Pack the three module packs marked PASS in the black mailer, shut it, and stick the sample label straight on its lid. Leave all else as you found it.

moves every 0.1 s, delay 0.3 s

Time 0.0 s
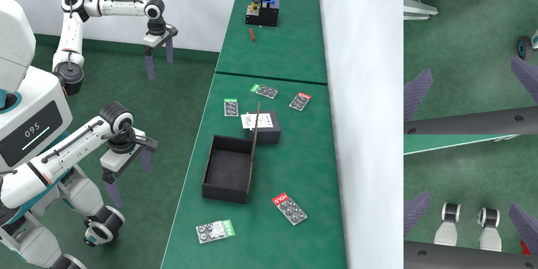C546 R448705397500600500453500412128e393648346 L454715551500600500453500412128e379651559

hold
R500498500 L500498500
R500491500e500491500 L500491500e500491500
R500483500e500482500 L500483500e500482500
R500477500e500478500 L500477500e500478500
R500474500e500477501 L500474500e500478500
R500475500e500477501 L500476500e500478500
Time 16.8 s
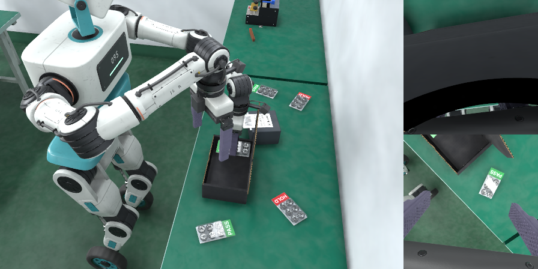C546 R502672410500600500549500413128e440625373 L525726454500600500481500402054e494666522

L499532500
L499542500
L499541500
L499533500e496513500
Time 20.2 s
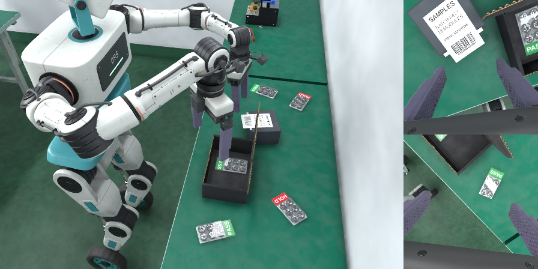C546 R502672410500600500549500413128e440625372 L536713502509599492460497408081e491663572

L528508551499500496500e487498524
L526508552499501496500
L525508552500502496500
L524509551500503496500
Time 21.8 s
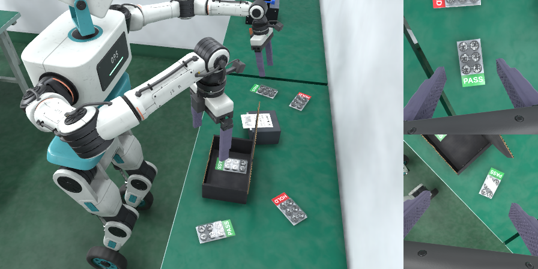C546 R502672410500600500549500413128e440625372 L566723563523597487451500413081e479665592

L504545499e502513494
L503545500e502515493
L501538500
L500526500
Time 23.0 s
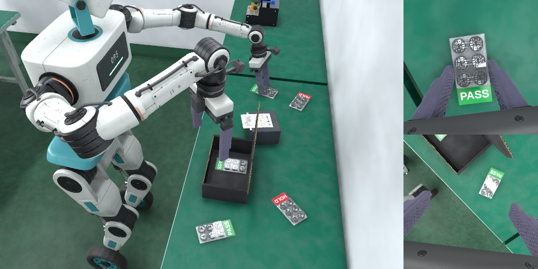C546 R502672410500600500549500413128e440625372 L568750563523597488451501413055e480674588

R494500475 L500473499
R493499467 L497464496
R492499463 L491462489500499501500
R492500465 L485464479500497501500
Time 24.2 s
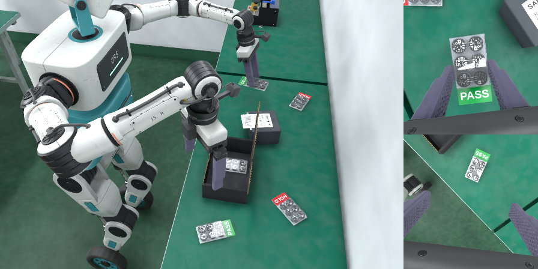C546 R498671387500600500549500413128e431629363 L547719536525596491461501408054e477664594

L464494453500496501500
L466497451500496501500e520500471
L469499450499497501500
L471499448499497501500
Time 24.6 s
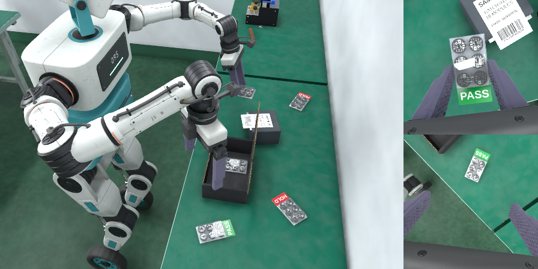C546 R498671388500600500549500413128e431629363 L531715516525596492467501405054e482665588

L475500447500496501500
L480502445500496500500
L485503444499497500500
L489503443499497500500e510500445
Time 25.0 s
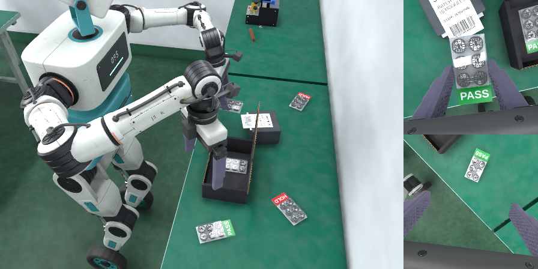C546 R498671388500600500549500413128e431629363 L518715493525597494473501404054e492666570

L493505443499497500500e506498444
Re499497501 L498508442499497499500e501499444
L504512443499498499500e496502444
L509514445499499500500e492501448
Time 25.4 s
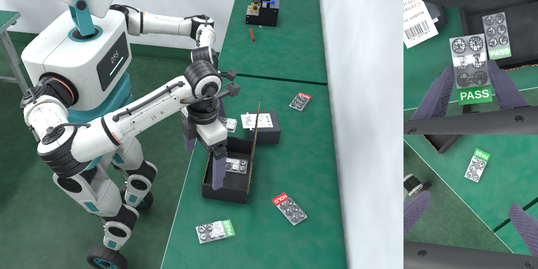C546 R498671388500600500549500413128e431629363 L513716468525597495478501402054e497666545

L512515450
L513513457499499499500
L510510470
L507506483
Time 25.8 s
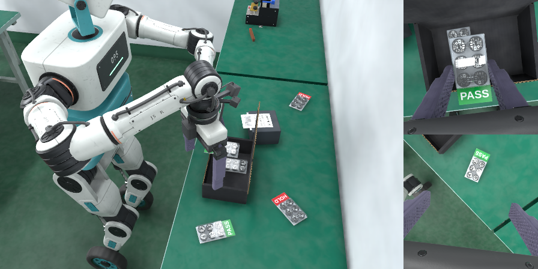C546 R498671388500600500549500413128e431628364 L516722444524597496481501402054e494666521

L505503493
L502501498
hold
hold
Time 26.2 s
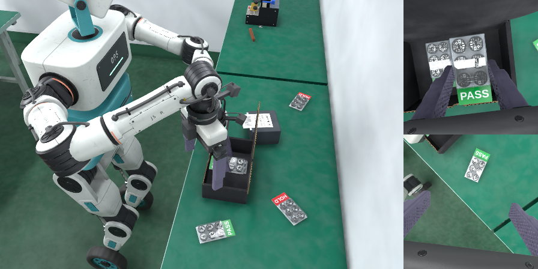C546 R498671388500600500549500413128e431628364 L519725435525597496482501402054e490667511

L500509500
L500519500
L500531500
L500539501
L499539501
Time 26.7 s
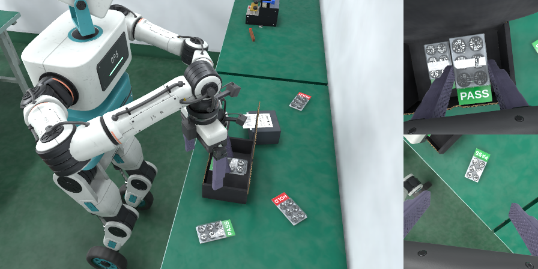C546 R498671388500600500549500413128e431628364 L519728435525597496482501402054e490669511

L500533500e496513500
L500522499
L500511500500500500512
L499505500
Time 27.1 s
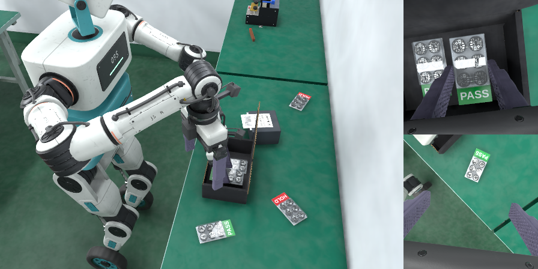C546 R498671388500600500549500413128e431628364 L519746435525597496482501402054e488676511

hold
hold
hold
hold
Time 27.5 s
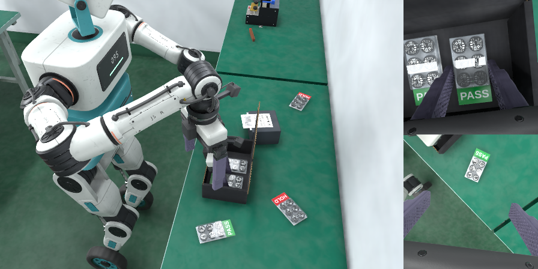C546 R498671388500600500549500413128e431628364 L519749435525597496482501402054e487678511

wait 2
R501507500500501500460 L501493500
R503516500500502500460 L501485500
R506529500500504500460 L500475500
R508541500500506500462 L499467500500500502500
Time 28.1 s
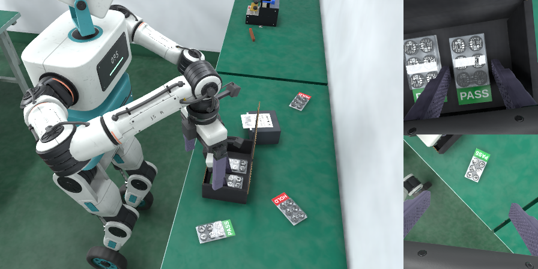C546 R498672388500600500549500413128e431628363 L519749435525597496482501402066e487677511

R510551500500507500500 L497465501502500511500
R511556500500508500500e506519498 L495468502504500518500
R511559499500508500500e506519499 L498474501501501505500
R511557499500508499500e507521500 L503477502498502487500
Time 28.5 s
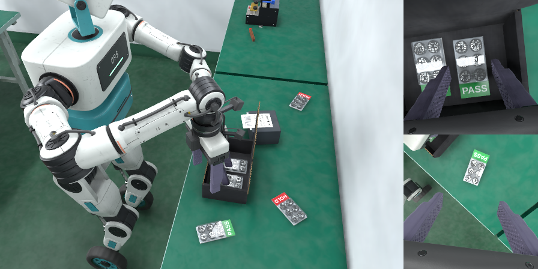C546 R501686388500600500543500410082e432636362 L519736435522597496482500402066e489671510

R510551501500508499500e507520501 L503474511499504488500e512488521
R508544501500507499500e507517502 L500469518501507498500
R506531500500504500500 L499464527503511504500
R504518499500502500500 L498460535504514505500
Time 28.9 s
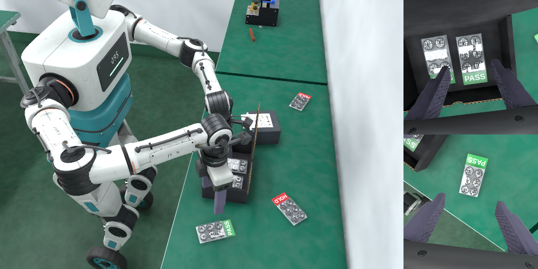C546 R506714388500600500530500404081e436644362 L519723437523597496478501402066e491665513

R502508500500501499500 L498459541504516505500
Re499502499 L497460543505517506500e508470535
L497460543505517506500e505459536
L497459542504517506500e500454538
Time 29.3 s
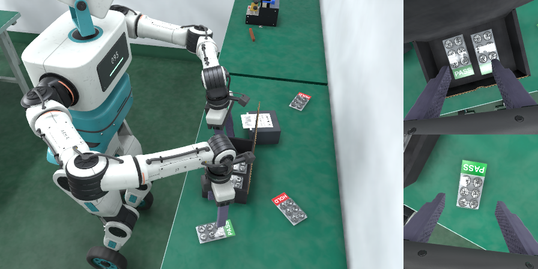C546 R508724388500600500525500403081e438648363 L518706452517599496459504409066e496658526

L497458541503517506500e496456534
L498457538503516506500e492460530
L498460533502514506500e490463523
L498465528502511505500e488466518
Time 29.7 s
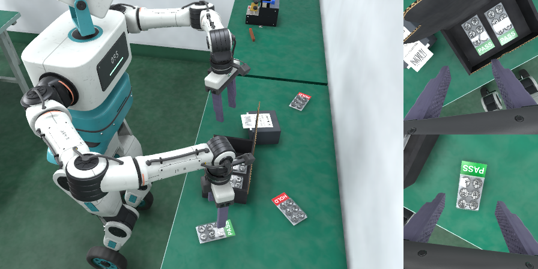C546 R508724387500600500525500403081e437649363 L517690468510600498439505421066e496639542

L498475520501507504500e489473512
L499485511501504503500
L500493505501502501500
hold
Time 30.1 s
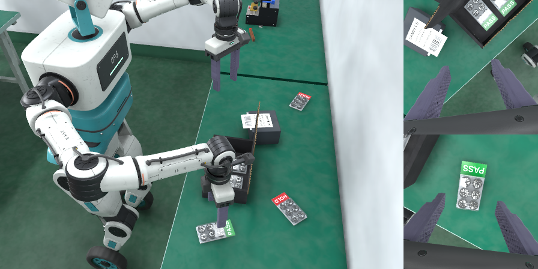C546 R508724387500600500525500403081e437649363 L516674482502600500425501434066e491625551

hold
L500501500500500500500
R500501500500500500497
R500508500 L501500500
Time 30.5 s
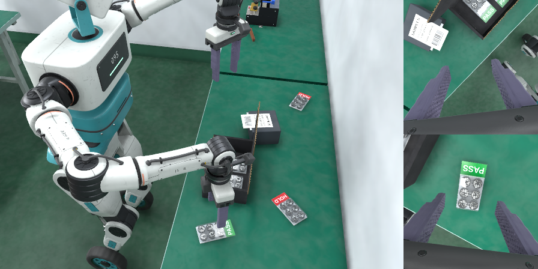C546 R508724387500600500525500403081e437649363 L515671484500600500423500436066e491624552

R500518500
R500534500
R499546500e504517502
R499546500
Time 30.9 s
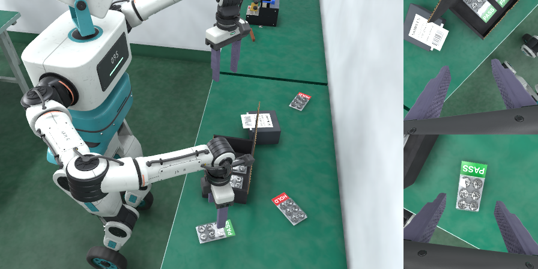C546 R508728387500600500525500403078e438650363 L515671484500600500423500437066e491624551

R500538500
R500526500
R500514500500500500469
R500506500
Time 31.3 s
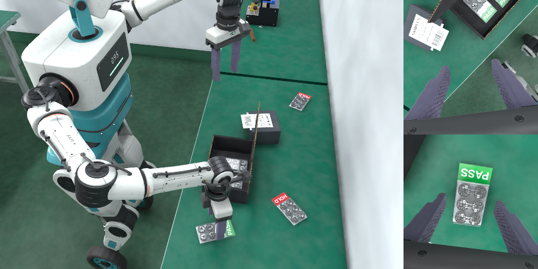C546 R508747387499600500525500403078e440658364 L516671484500600500423500437066e491624551

hold
hold
hold
hold
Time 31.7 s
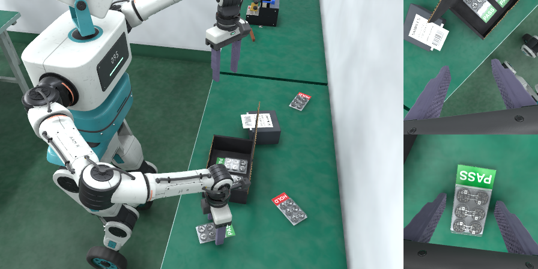C546 R508751388499600500525500403068e440660365 L515671484500600500423500437066e491624551

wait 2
R500492500500500500490
R500483500
R499470501500501500500
R497460503500502500500e494480495 Le500500500
